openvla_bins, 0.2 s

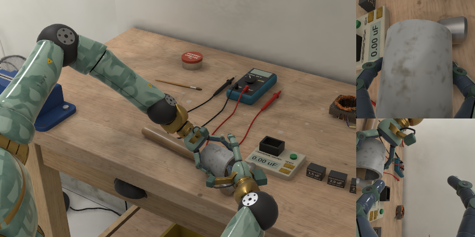R 100 68 1132, -19 -50 84, -4 -86 -51, 62, tips 0 -36 96, 0 37 97. L 94 94 1280, 74 66 12, -60 73 -32, 57, tips 0 36 96, 0 -32 97. Camera 1691, -3 -84 -54

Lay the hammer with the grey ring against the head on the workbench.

127 128 128 128 128 128 190 128 128 128 128 128 128 129 131 129 130 128 130 130 128 128 128 128 128 128
